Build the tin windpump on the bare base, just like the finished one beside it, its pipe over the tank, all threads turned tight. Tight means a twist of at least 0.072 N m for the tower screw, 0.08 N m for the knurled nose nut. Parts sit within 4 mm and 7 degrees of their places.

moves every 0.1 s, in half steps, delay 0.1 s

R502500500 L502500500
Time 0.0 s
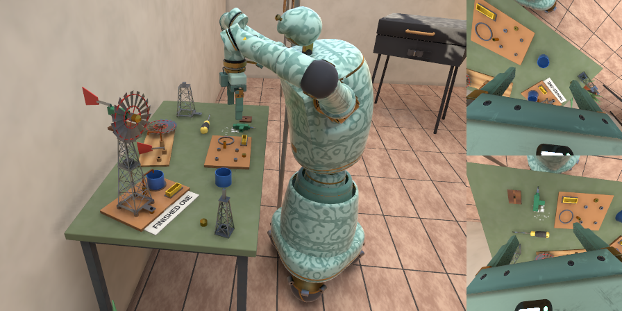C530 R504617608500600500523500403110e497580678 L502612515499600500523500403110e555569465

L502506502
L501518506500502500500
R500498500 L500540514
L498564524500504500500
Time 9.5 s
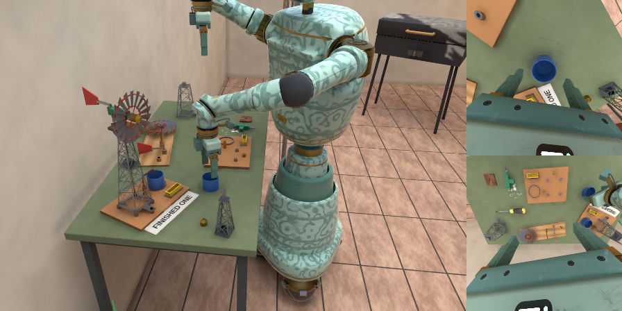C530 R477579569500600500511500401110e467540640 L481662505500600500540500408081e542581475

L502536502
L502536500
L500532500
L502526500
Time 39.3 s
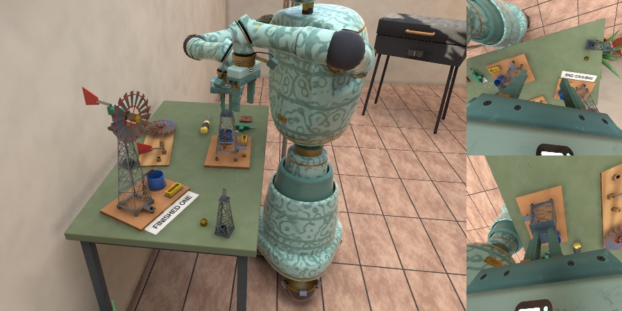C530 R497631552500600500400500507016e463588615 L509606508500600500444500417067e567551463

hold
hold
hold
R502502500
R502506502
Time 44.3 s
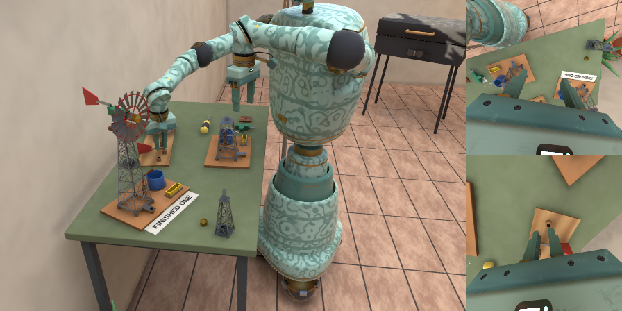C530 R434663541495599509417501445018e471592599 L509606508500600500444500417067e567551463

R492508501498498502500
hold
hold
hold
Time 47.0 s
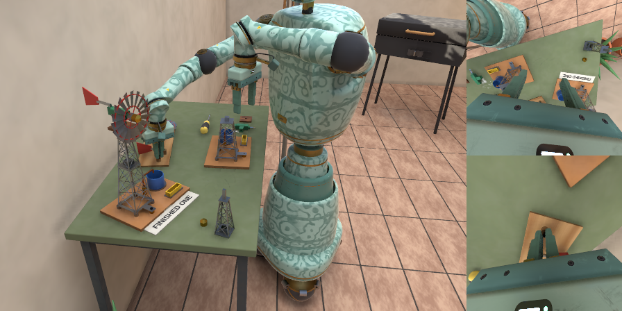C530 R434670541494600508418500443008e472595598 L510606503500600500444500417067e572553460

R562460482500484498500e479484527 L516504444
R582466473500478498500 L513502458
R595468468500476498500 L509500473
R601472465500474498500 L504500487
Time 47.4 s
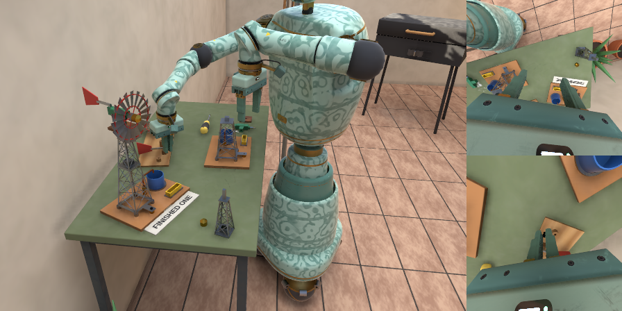C530 R448662536494600507426500433008e469592601 L513607492500600500444500417067e578556458

R603476465500472498500
R603478465500472498500
R603480465500472498500
R607482468500470500500
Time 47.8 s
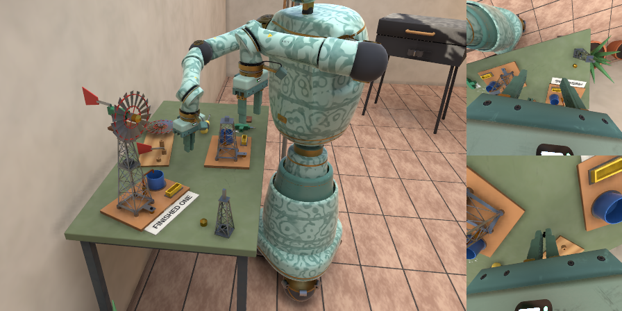C530 R469657529493600506440500420008e471589597 L513607491500600500445500417067e578556458

R608486474500470500500
R608490484500468498500e519502473
R606494496500466498500e518506477
R599500513500464500500
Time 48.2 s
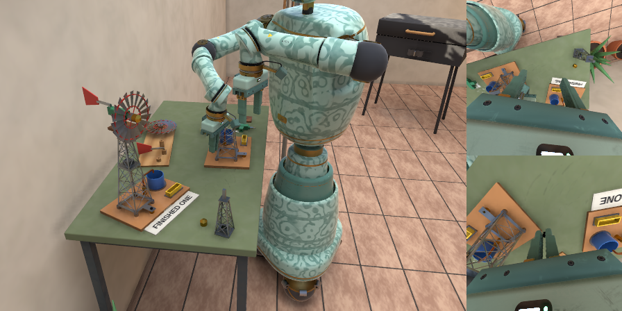C530 R492654525492600504461500408008e475588591 L513607491500600500445500417067e578556458

R592506532500464500500
R578512554502466498500
R561516571502472500500
R542522584500480500500
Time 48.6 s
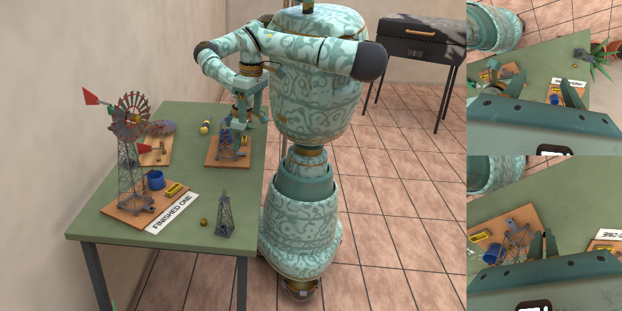C530 R510656533490599502485500401008e474589592 L513607491500600500445500417067e578556458

R528528586500486500500e476522545
R516534572
R509536552
R503530527
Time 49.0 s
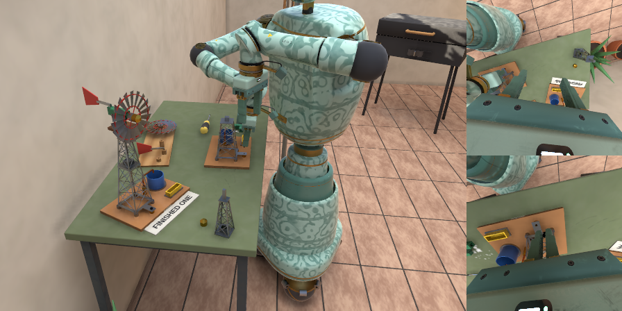C530 R515662549489599500493500400008e470594600 L513607491500600500445500417067e578556458

R500522510
R500512502
hold
hold
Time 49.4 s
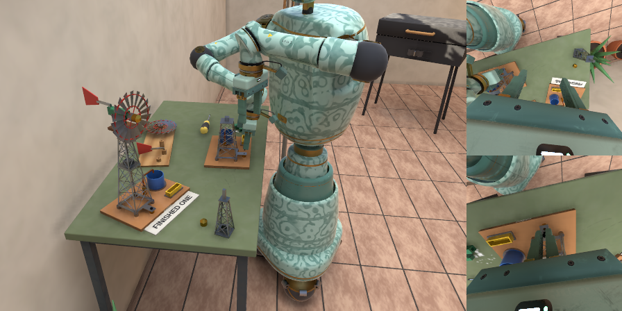C530 R515666551490599501493500400008e470595601 L513607491500600500445500417067e578556458

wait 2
R500502500
R500506502
R500510502
R500510502
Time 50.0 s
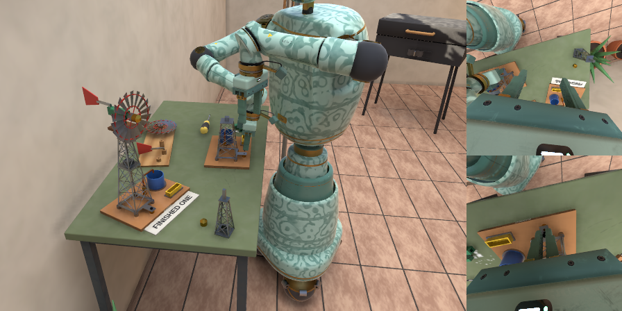C530 R515667551490599501493500400008e470596601 L513607491500600500445500417067e578556458

R502508502
R502506500
hold
hold
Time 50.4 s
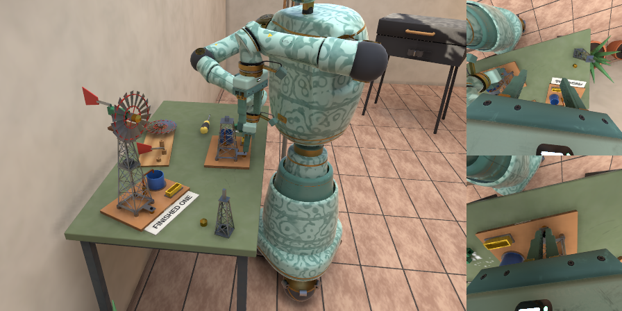C530 R515669551490599501493500400008e471597601 L513607491500600500445500417067e578556458

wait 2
R500500502500498502500
R500504502
R498504502
R498506502
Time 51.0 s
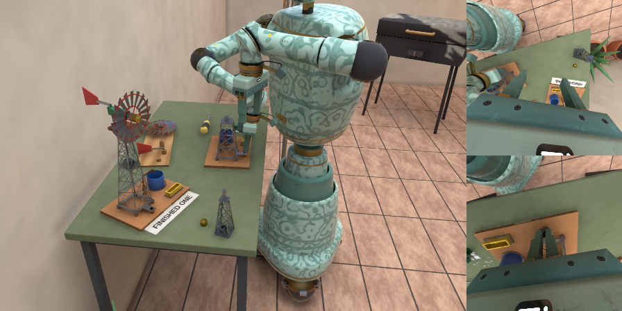C530 R515669551489599501494500400008e471597601 L513607491500600500445500417067e578556458

R498506502
R500506500
R500506500
R502510500
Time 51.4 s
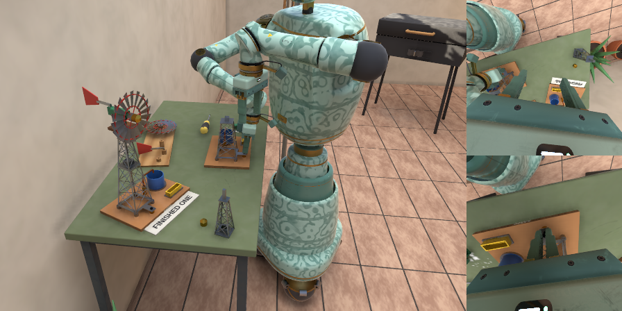C530 R514670552489599501494500400008e471598601 L513607491500600500445500417067e578556458

hold
hold
hold
R500502502500500500510
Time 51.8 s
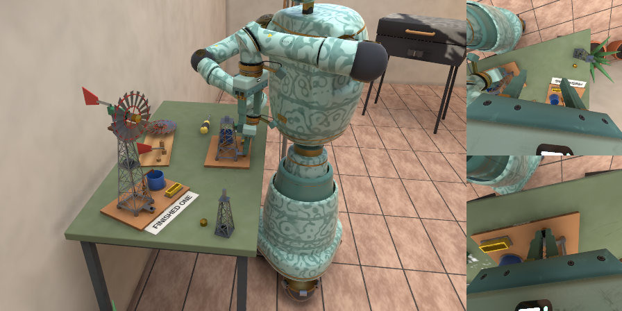C530 R515671551489599500494500400008e471598601 L513607491500600500445500417067e578556458

hold
hold
hold
hold
hold
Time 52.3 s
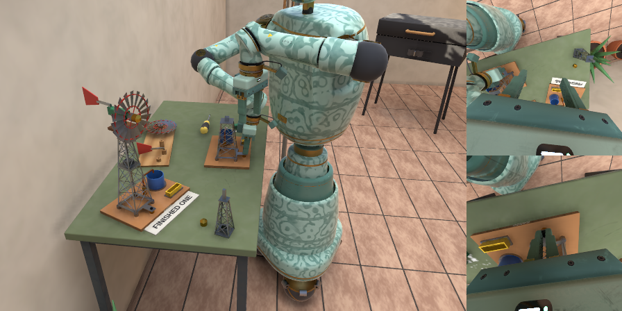C530 R515671551489599500494499400009e471598601 L513607491500600500445500417067e578556458

hold
hold
hold
R502492500
R504482503500502500500
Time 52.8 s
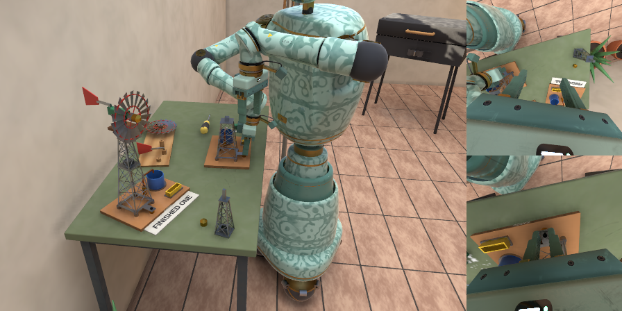C530 R515671552489599500494500400018e471598601 L513607491500600500445500417067e578556458

R505466509500510500500
R505454517500520500503
R506450534500538498500
R506450550500556498503e482500535
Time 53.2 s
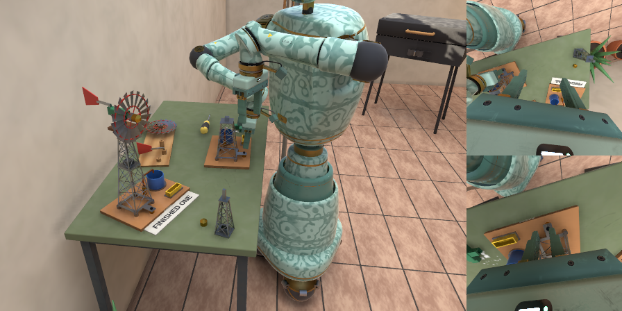C530 R516663555489599502479500402021e469594603 L513607491500600500445500417067e578556458

R502454559500570498500
R498460560500576498500
R492466556502580500500e482494544
R487470553504582503505e482494544
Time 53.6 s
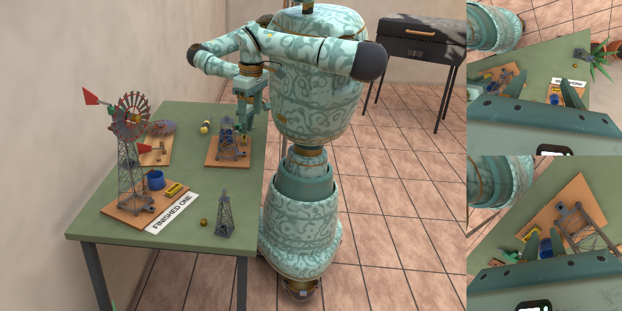C530 R515654567493600507432500426024e465595613 L513607491500600500445500417067e578556458

R480474545504582503500
R476480543504580503503
R471484538503580505500
R470488533503580507503
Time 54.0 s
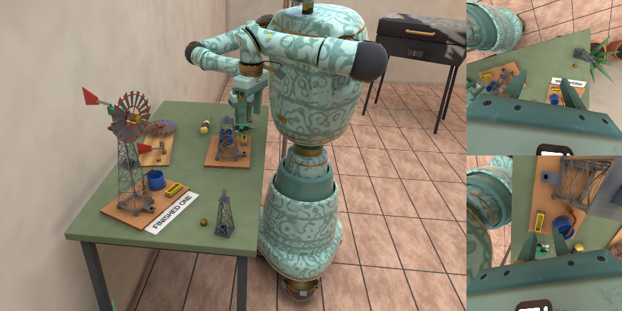C530 R510649576497599512403499477032e462596624 L513607491500600500445500417067e578556458

R467492529503580509500
R463494526503580509503e494492544
R459498525502580511500e494490544
R457500523502580511500e498498544
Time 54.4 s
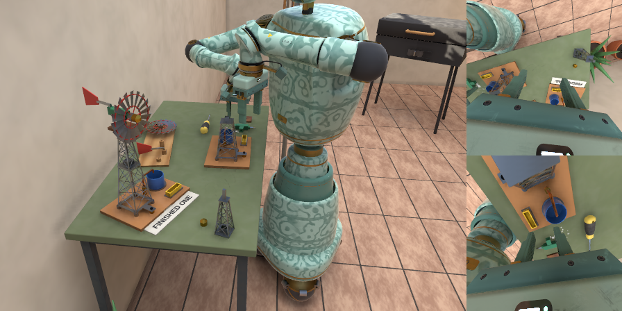C530 R502648582499599515407493535038e461596634 L513607491500600500445500417067e578556458

R458504521502582511500e498498544
R456506521502582511505
R456508521502582513500
R456510521500582514503e505502543
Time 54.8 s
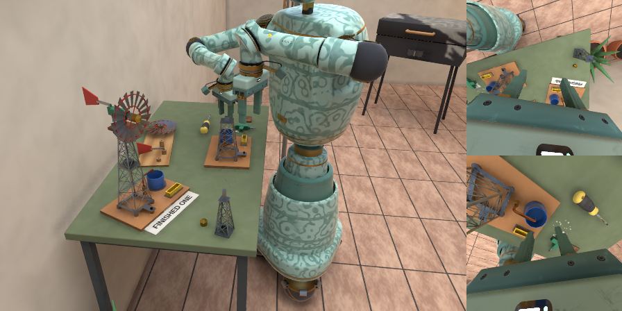C530 R492649586501599516444487582043e462597643 L513607491500600500445500417067e578556458

R456514521500582514500e507502544
R455514523500582512503
R459516525498582512500e510508546
R459518527498582514500e512506547
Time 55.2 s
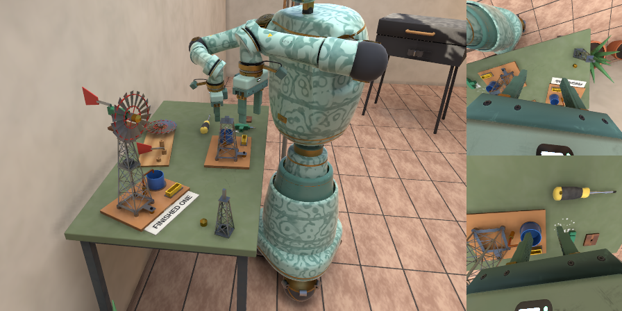C530 R483653590502599515501485599049e464598653 L513607491500600500445500417067e578556458

R462518530498584514500
R466518535496584513504
R469520539496584511500
R470520544496586510500
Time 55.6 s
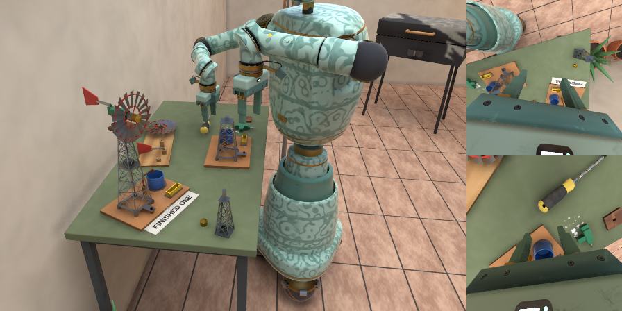C530 R475657597502599511560490580053e468602664 L513607491500600500445500417067e578556458

R475520549494586509500
R481520553494584509500
R487520561494580509500
R490520567495576507500
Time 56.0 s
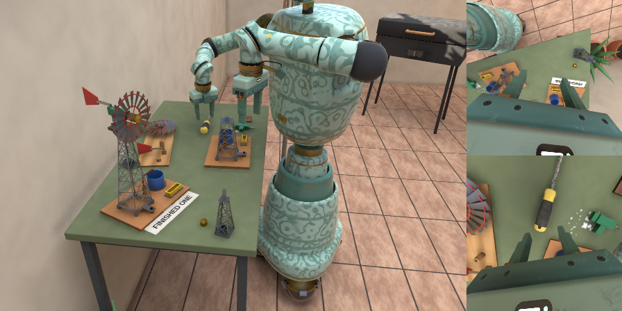C530 R471661608502600506595497530053e476604677 L513607491500600500445500417067e578556458

R496518572493562505500
R500516571493544505500
R503510555493526503500
R504506537496514501500
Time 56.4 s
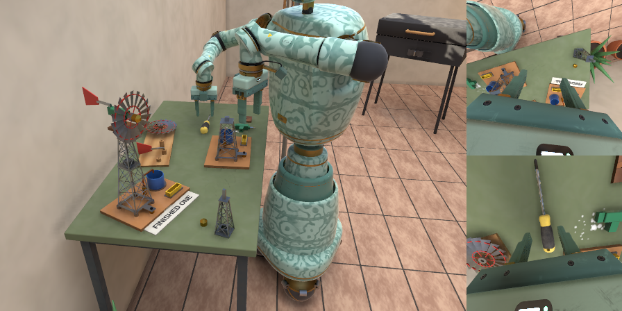C530 R470665622500600501600500496053e486598692 L513607491500600500445500417067e578556458

R503502519
hold
R500500502
hold
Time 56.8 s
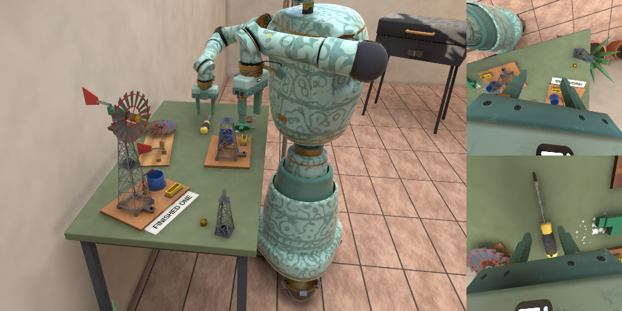C530 R470665624500600500600500493053e487595694 L513607491500600500445500417067e578556458

hold
hold
R503506496
R503512494
R503522492500502500500
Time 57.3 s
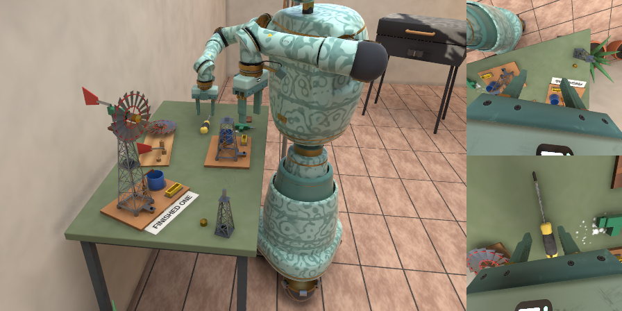C530 R470666624500600500600500494053e487597693 L513607491500600500445500417067e578556458

R504530490
R503536492
R503536496
R502532498
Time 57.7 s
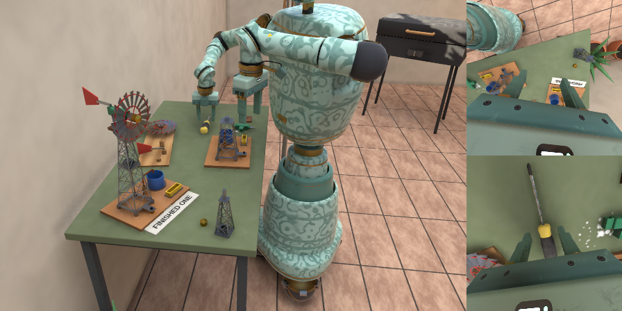C530 R471674622500600500600500493053e487601691 L513607491500600500445500417067e578556458

R500528500
R500520500
R502512500
R502504500
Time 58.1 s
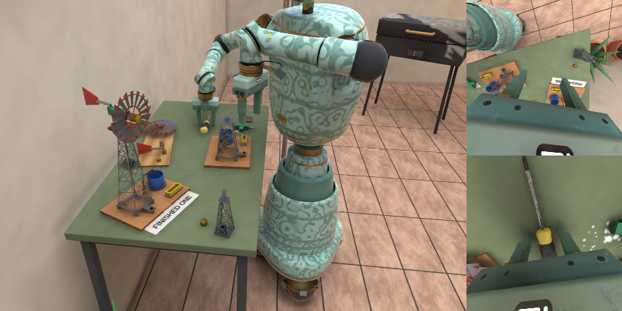C530 R471678622500600500600500492053e487604690 L513607491500600500445500417067e578556458

hold
hold
R500500500500500500460
R500500500500500500460
R500498500500500500465
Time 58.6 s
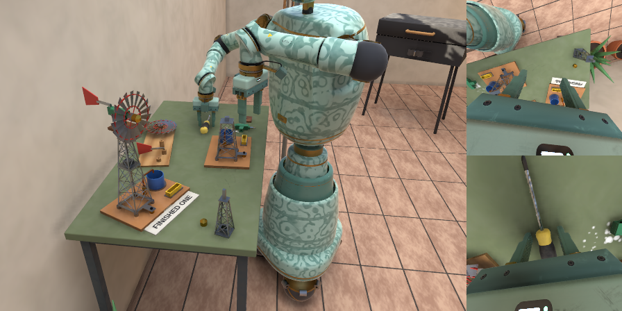C530 R471678622500600500600500492027e487604690 L513607491500600500445500417067e578556458

hold
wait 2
R500492500 L494498509500506500500
R500482500 L484496520500512500497
R498468498 L469494537500522500500
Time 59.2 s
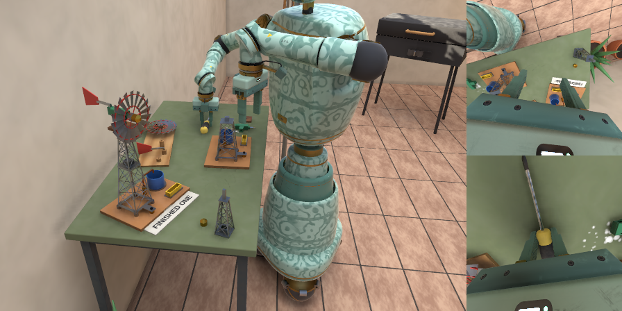C530 R471677622500600500600500492027e487603691 L512607492500600500442500418066e576555458

R497458491496500501500 L457492551500532500500
R489454470485502504500 L446490566500542500500
R481456446475504506500 L439490573500546500500
R471460420464504510500 L436490576500548502500
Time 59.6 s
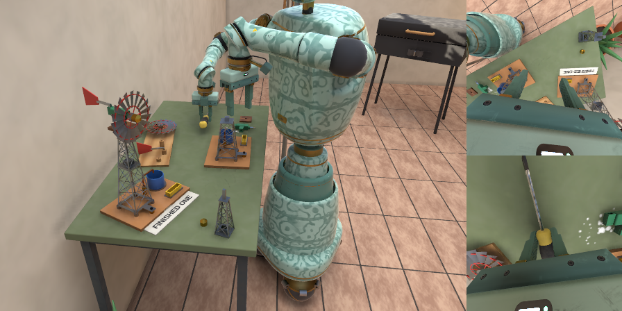C530 R469669618498600493600501491027e487601691 L503605504500600500424500435064e561554465

R466462403453506512500 L436490578502548502496
R468456393447506513500e499518492 L436490578502550502500
R474450394445506513500 L434490578500550502500
R480442395445506513500 L434490578500548502500
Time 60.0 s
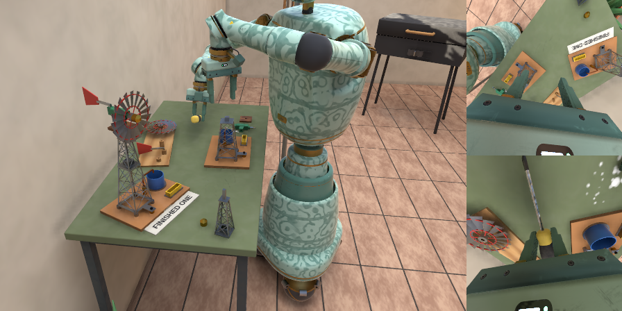C530 R463660598489592462599506486027e486605689 L489603520500600500406500466060e544555476

R485438400445506511500 L434488578500548502497
R491436401443506511500e524562478 L436490578500548502500
R496436404443506511500e544592467 L436490576500548502500
R501438409444506509500e561612452 L441490571502544502500
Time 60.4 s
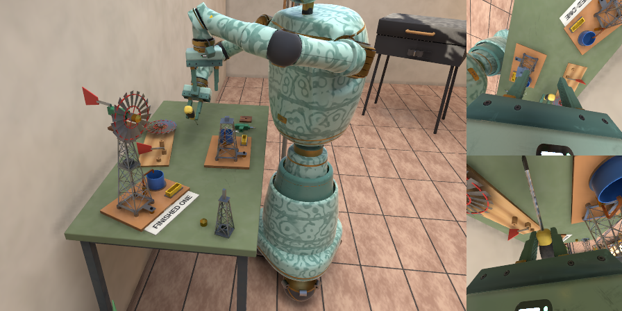C530 R460647577481570431598506479027e491618684 L476601537500600500400500501057e530557494

R505440412446504509500e574618434 L451492561502538502500
R511446415446504509500e585614421 L464494543500528502500
R516452418446504509500e592600414 L478494525500518502500
R519460426448504509500e589580418 L490496510
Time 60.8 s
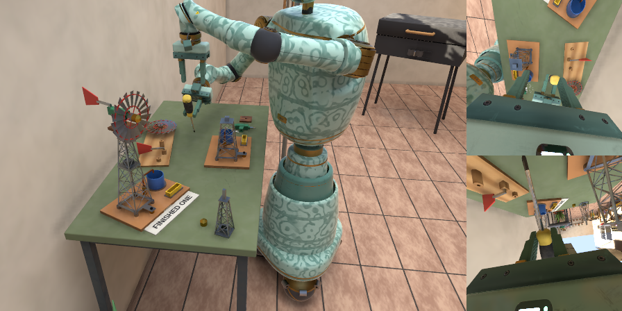C530 R461635559476537410597502475027e507640668 L466600548501600500403501525057e524559506

R519470436454502510500 L495498503
R518482454466502508500
R513490472479500504500
R509496485489500502500
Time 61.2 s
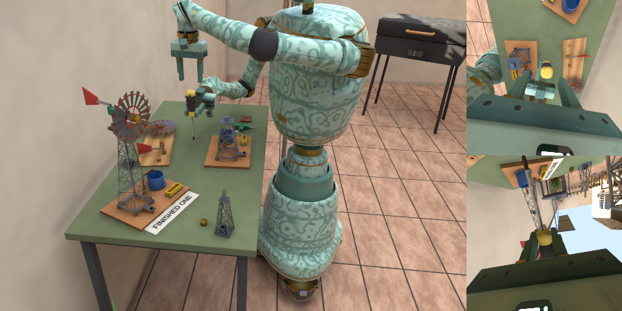C530 R464630548473508404596500473027e516648659 L465600549500600500404500527057e523559507

hold
hold
hold
hold
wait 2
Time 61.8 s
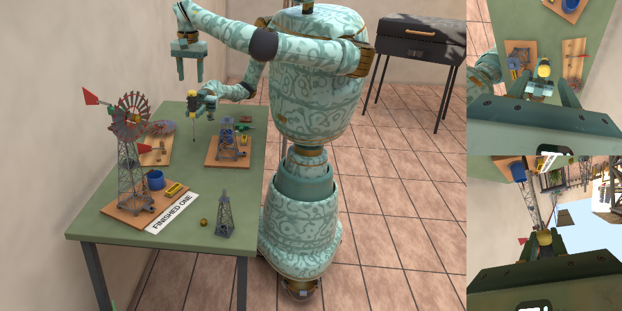C530 R465630547473505404596500473027e517648658 L465600549500600500404500527057e523559507

R502500500
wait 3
L502506502
L502514502
L503528505500500502500
L503540507
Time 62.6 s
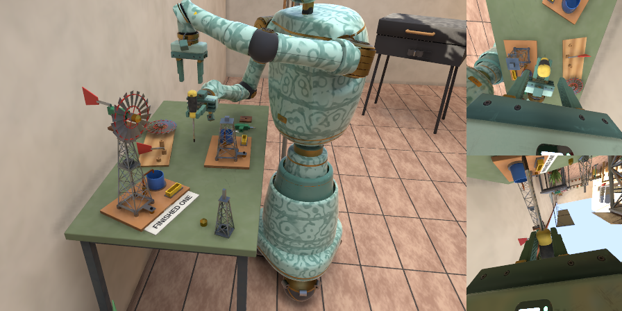C530 R465630547473505404596500473027e517648658 L465602550500600500404500527057e523561506

L501552506502500502500
L501556504
L502558502500500502500
L500558502
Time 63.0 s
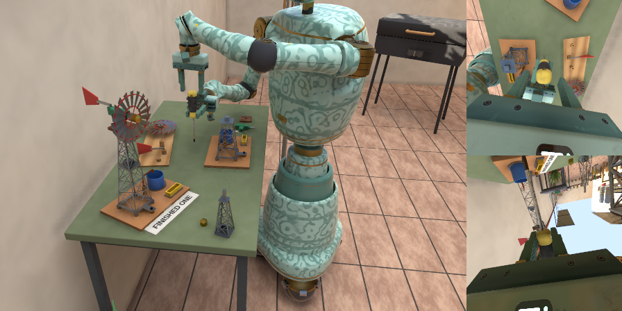C530 R465630547473506404596500473027e517648658 L465613551498600501404498527057e523569505

L500554500
L500548500
L500534500
L502522502
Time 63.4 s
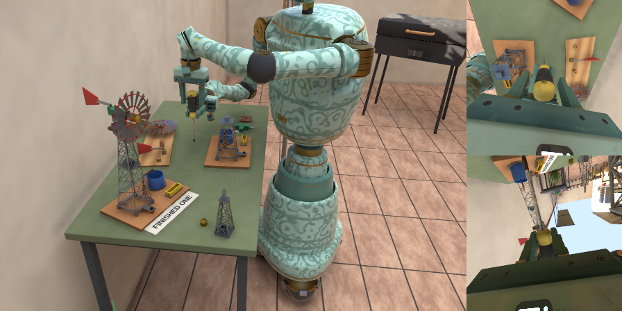C530 R465630547473506404596500473027e517648658 L465624551498600500404498527057e522576504

L502510502
hold
hold
L502498500500500500460
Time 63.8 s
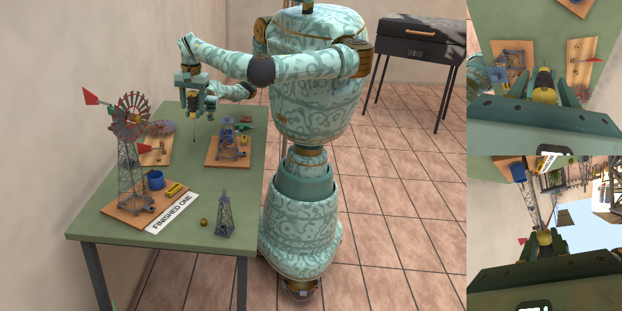C530 R465630547473505404596500473027e517648658 L465626551498600500404498527057e522577504

L502498500500500500460
L500498500500500500460
L500500500500500500490
L500500500500500500490
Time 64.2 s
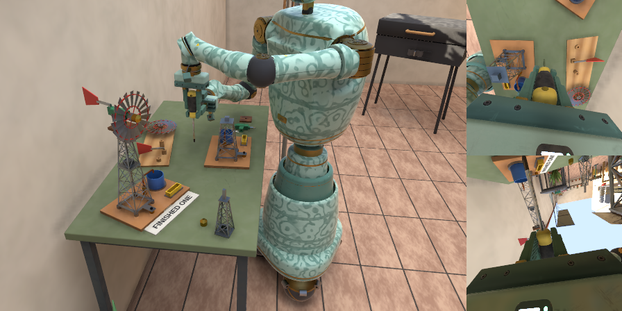C530 R464630547473506404596500473027e517648658 L465626551498600500404498527033e522577504

L502498500500500500490
hold
hold
L500500500
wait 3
R502498500498500500520
hold
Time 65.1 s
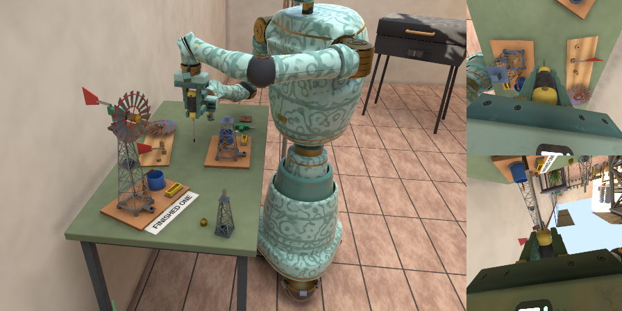C530 R464630547473505404596500473032e517648658 L465626551498600500404498527033e522577504

hold
hold
R501498504
R504498511
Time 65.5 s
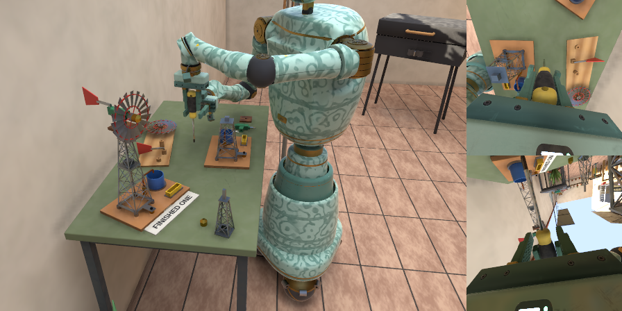C530 R465630547473505404596500473047e517648658 L465626551498600500404498527033e522577504

R508498524
R512496539
R514496547
R516496549
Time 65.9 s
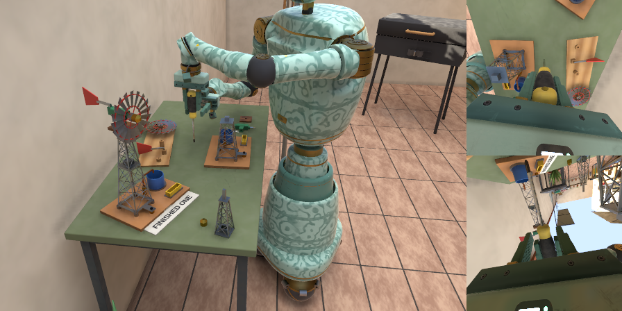C530 R467629554473505404596500473047e520646666 L465626551498600500404498527033e522577504

R513496543e508478550
R509496530
R504494515500498500500 L503498494
R495490503500494500500 L507496483
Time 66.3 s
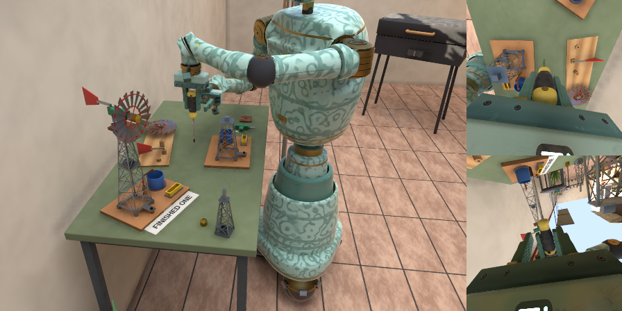C530 R469629561473505404596500473047e521642674 L465626551498600500404498527033e523577504

R487476492500488500500 L516494466500494500500
R479464482500480500500 L526492446500484500500
R472452477500472500500 L539492430500470500500
R464442473502466500500 L550490421500456498500
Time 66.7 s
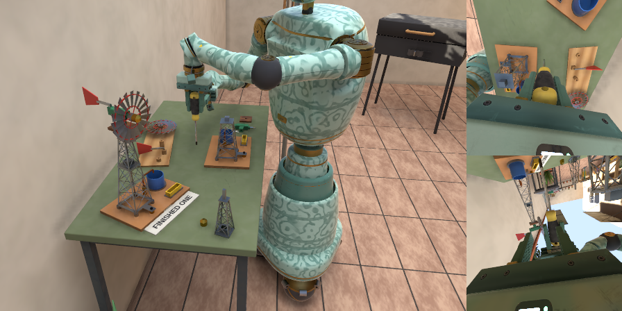C530 R464622558487505401599500487047e506637673 L470625540497600500401497516033e528575493

R462434473502464500500 L562492423502444498500
R464432473500464500500 L573494431502436498500
R466436476500466500500 L583498443500428498500
R469442478500470500500 L589500456501424496500e561474441
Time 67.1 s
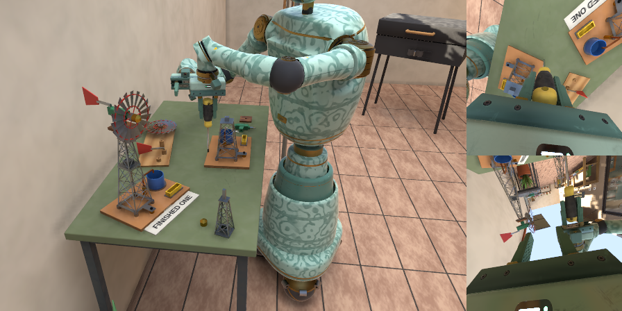C530 R457608552513506401599500513047e487630664 L484624526497600500404497471033e540570477

R476454486498476500500 L590502473501422496500
R486468489500484498500 L589504489501422496500
R491482494500492500500 L584504506501422496500
R496492499500496500500 L577504521500420498500
